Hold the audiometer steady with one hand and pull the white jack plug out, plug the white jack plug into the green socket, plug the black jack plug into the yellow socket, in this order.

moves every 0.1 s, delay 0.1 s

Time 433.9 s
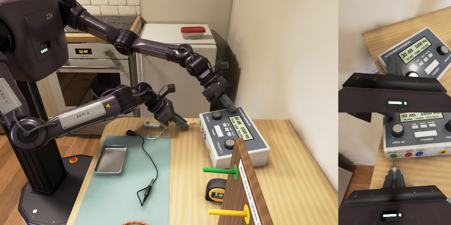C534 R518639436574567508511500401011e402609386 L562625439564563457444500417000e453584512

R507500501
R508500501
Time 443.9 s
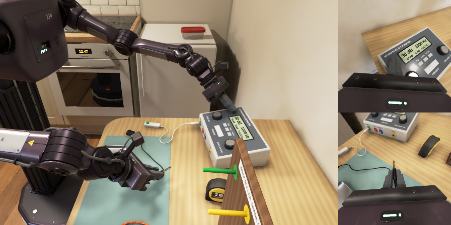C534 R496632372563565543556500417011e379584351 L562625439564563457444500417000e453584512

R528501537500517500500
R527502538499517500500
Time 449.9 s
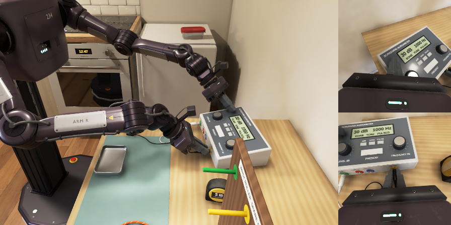C534 R532638398575566507509499400011e406596373 L562625439564564457444500417000e453584512

R499499501500500500515
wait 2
L499506502
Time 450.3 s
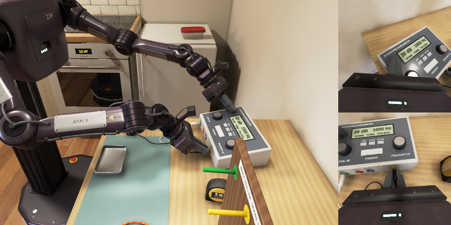C534 R532637398575566507509499400019e406596373 L562625439564564457444500417000e453584512

hold
hold
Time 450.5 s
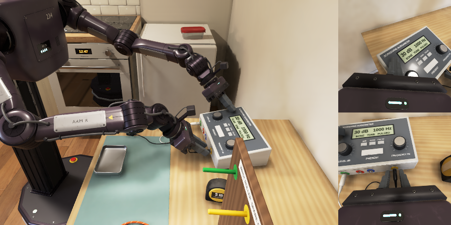C534 R532637398575566507509499400026e406596373 L562625439564564457444500417000e453584512

hold
hold
R498495500500500500514 L499502502501500501540
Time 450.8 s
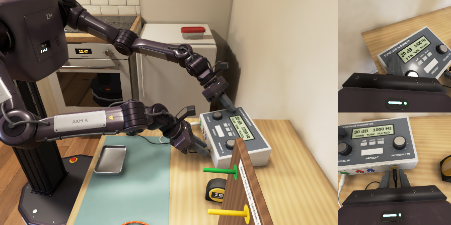C534 R532637398575566507509499400026e406596373 L562625439564564457444500417000e453584512

R495490500 L499497502
R492484500 L498488503
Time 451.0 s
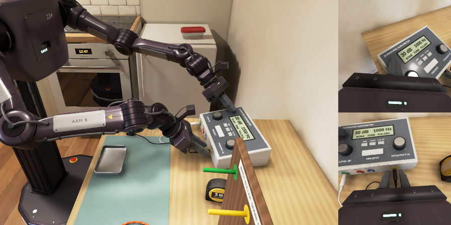C534 R531636398575566507509499400026e405596372 L562625439563565457443501418004e453583512

R488478500 L496478504
R484473500 L490473507
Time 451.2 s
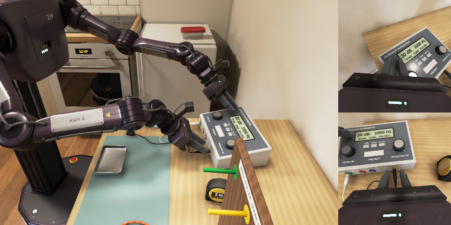C534 R529631398575566507509499400040e403595370 L562621439563565457444501417033e453583514

R481471500 L485473510
R479469500e494497493 L483474512e497510513
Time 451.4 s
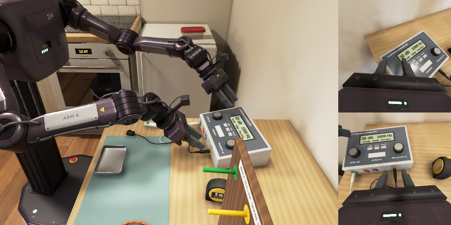C534 R524623397575566507509499400040e401594367 L558613442564564457444501417040e453585518

R479469499e495497494 L482473513
R481472499 L484477511
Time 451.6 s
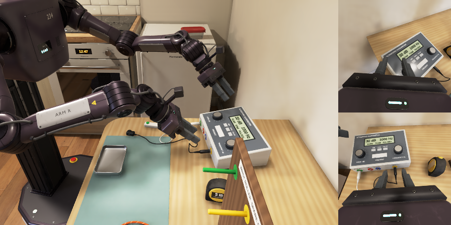C534 R521618397575566507509499400040e399594365 L555609444564564457444501417040e452588521

R484477499 L487481509
R489483500 L491487507
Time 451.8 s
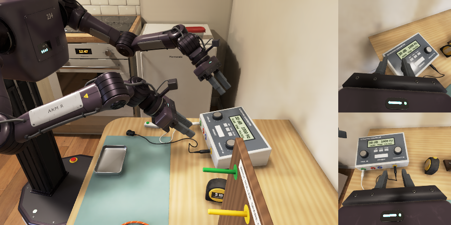C534 R517613397575566506509499400040e398592364 L552605446564564457444501417040e452589523

R493489500 L494492505
R496494501 L496496502
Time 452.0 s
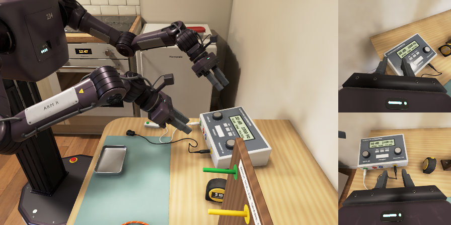C534 R515611397575566507509499400040e398592363 L551603447563564457444501417040e451589524

hold
hold
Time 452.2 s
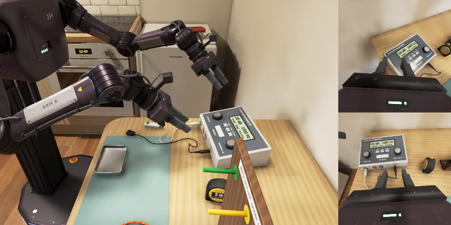C534 R515610397575566507509499400040e398592363 L551603447563565457444501417040e451589524

hold
hold
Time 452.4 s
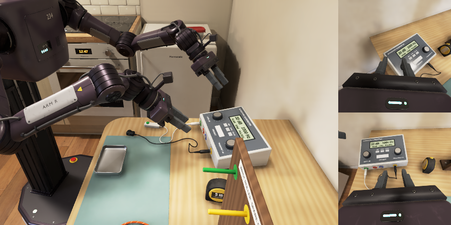C534 R515610397575566507509499400040e398592363 L551603447563565457444500417040e451589524

hold
hold
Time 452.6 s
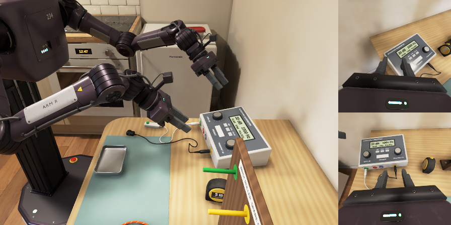C534 R515610397575566507509499400040e398592363 L551603447563565457444501417040e451589524

hold
hold
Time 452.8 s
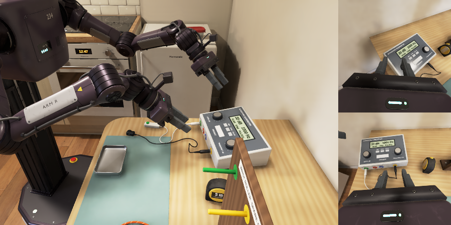C534 R515610397575566507509499400040e398592363 L551603447563565457444501417040e451589524

done
